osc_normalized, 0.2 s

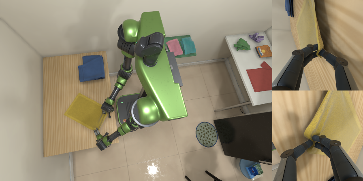R 356 62 46, 49 1 -87, 87 3 49, 0, tips 0 -19 143, 12 -5 143, -12 -3 144. L 453 226 47, 35 -75 -57, -24 51 -82, 0, tips 0 9 144, 12 -2 146, -12 -3 146. Base. Camera 205 300 1524, -13 -27 -95, -98 18 9

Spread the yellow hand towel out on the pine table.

[-0.028, 0.025, -0.026, -0.002, 0.012, -0.001, 1.00, 0.000, 0.000, 0.000, 0.000, 0.000, 0.000, 0.000, 0.000, 0.000, -0.028, 0.020, -0.025, 0.006, 0.006, 0.001, 1.00, 0.000, 0.000, 0.000, 0.000, 0.000, 0.000, 0.000, 0.000, 0.000, 0.000, 0.000, 0.000]
